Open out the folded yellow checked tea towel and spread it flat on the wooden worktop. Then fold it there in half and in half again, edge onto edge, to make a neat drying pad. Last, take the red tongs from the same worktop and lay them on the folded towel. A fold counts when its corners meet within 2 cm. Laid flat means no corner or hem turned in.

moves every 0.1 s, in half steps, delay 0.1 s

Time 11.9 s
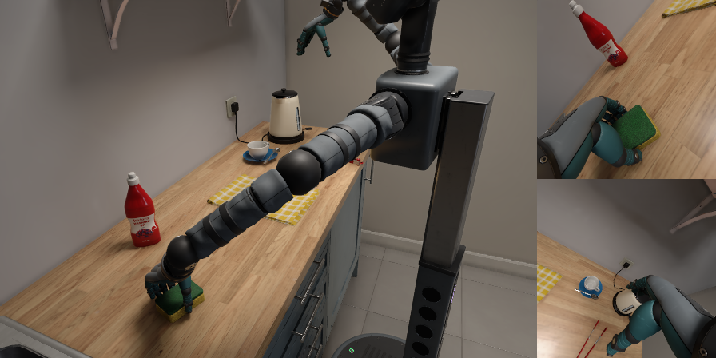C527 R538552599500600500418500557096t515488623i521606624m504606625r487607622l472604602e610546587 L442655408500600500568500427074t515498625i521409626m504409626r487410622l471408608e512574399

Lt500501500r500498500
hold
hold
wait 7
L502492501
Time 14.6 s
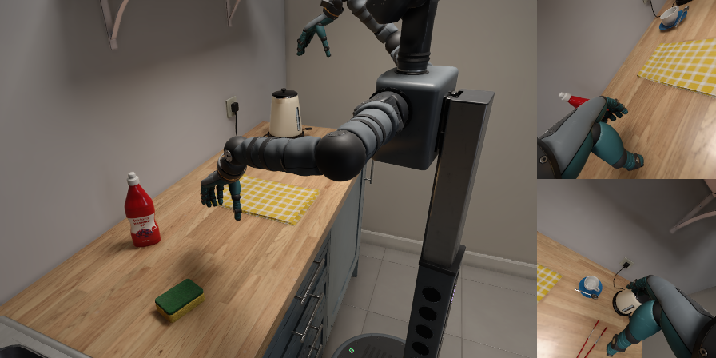C527 R539552599500600500418500557096t515488623i521606624m504606625r487607622l472604602e610546587 L469623455499600500559500420080t515501624i521406625m504405625r487405622l473406608e528561387

hold
hold
hold
hold
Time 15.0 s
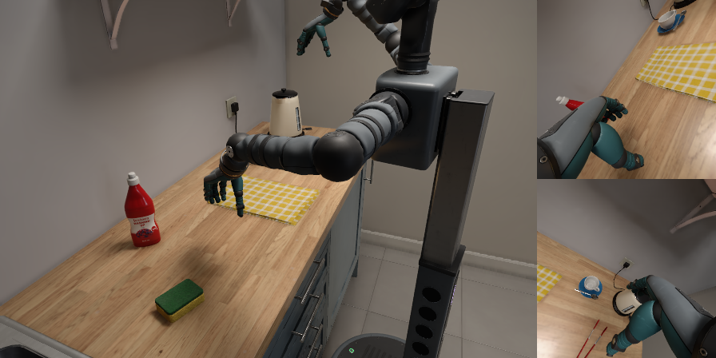C527 R538552599500600500418500557096t515488623i521606624m504606625r487607622l472604602e610546587 L470623456500600500559500419080t515501624i521406625m504405625r487405622l473406608e527562388

hold
L503500499
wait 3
R498502495499500502500
R490508490495500504500
R482512483491500504500
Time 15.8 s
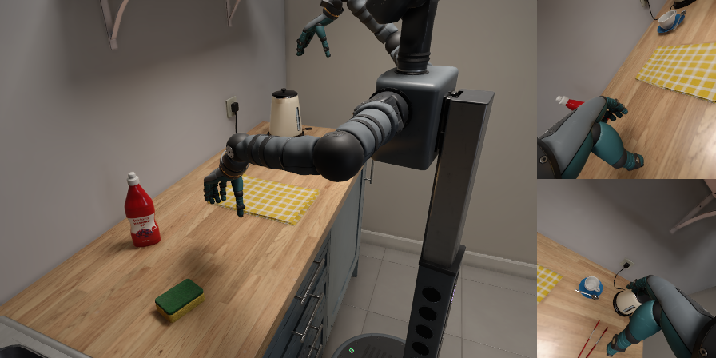C527 R538553599499600499418500557096t515488623i521606624m504606625r487607622l472604602e610547587 L470623456500600500559500419080t515501624i521406625m504405625r487405622l473406608e527562388

R474518477487500507500e493504501
R467524468484500509500e493502501
R461528458478500511500e495508502
R455534448471502512500e487512502
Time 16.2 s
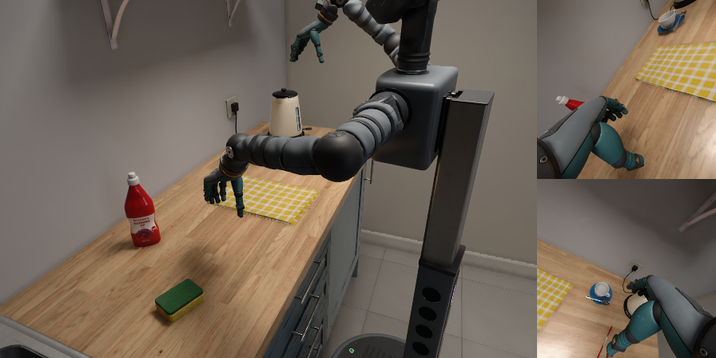C527 R531557592494599488418502557096t515488623i521606624m504606625r487607622l472604602e609548588 L470623456500600500559500419080t515501624i521406625m504405625r487405622l473406608e527562388

R453538440464504512500e485514503
R452540433459504512500e485514503
R453544422451506510500e485516503 L503500499
R454546413443510508500e485520503
